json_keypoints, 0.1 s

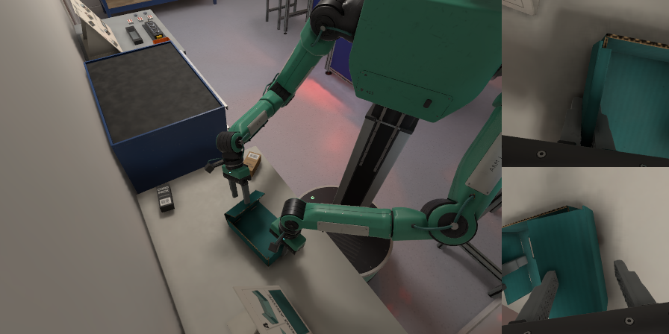R 455 -328 88, 31 39 -87, -21 -86 -47, 68. L 516 -113 17, 13 -3 -99, -23 -97 0, 9. Camera 898 31 927, -53 -37 -76, -56 83 -1
{"right": {"points": [418.1, -374.7, 192.0, 464.5, -289.9, 108.4, 446.0, -365.3, 67.6]}, "left": {"points": [500.8, -109.9, 136.1, 513.1, -127.3, 17.2, 519.8, -99.1, 17.3]}}

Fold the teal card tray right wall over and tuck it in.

{"right": {"points": [431.9, -358.5, 176.9, 475.5, -277.7, 90.9, 459.7, -342.6, 55.2]}, "left": {"points": [500.1, -110.3, 131.4, 513.0, -123.2, 12.4, 517.6, -103.7, 12.5]}}
